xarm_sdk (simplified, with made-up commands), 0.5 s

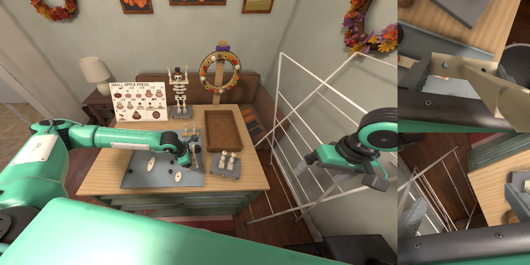R 389 -324 345, 0 0 -100, 0 100 0, 110. L 477 106 144, 17 -43 -88, -93 -37 0, 83. Base. Head 11 47. Camera 133 15 747, 67 13 -73, 19 -98 0
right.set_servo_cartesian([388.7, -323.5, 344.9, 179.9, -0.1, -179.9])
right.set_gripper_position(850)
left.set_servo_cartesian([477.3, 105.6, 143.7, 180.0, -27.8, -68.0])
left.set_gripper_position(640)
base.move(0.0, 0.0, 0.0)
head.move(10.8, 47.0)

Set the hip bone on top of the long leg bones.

right.set_servo_cartesian([388.8, -323.9, 344.7, 179.9, -0.1, -180.0])
left.set_servo_cartesian([495.8, 45.1, 165.3, 180.3, -27.8, -46.4])
left.set_gripper_position(546)
head.move(10.7, 47.0)
